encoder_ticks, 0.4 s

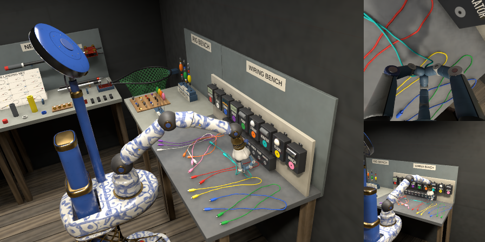R joints 18 44 -2 68 2 56 60, 651 -209 881, 20 -7 -98, 16 -98 11, 0, tips 0 -8 134, 6 5 135, -8 4 132. Torso joints 440. Base. Camera -45 -1334 1930, 28 83 -49, 92 -37 -10
2253,2552,2021,2823,2068,2680,2728,0,0,-8,134,6,5,135,-8,4,132,440,0,0,2048

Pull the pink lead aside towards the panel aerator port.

2268,2597,2020,2819,2072,2637,2710,0,0,3,126,-9,-4,122,5,-3,122,440,0,0,2048
